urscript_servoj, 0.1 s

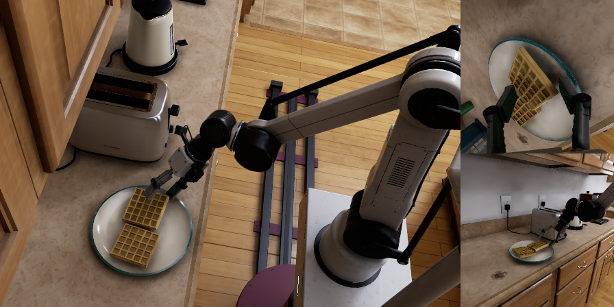R joints 13 10 142 27 69 35, 560 -13 58, 45 34 -83, -66 -50 -56, 65. Torso joints 287. Camera 466 615 1130, -5 -60 -80, -98 -13 16
servoj([0.2265, 0.1661, 2.4726, 0.4765, 1.2037, 0.6050])
rq_move(123)
set_torso([0.287])

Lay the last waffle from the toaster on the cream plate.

servoj([0.2533, 0.1266, 2.4490, 0.4555, 1.2384, 0.5917])
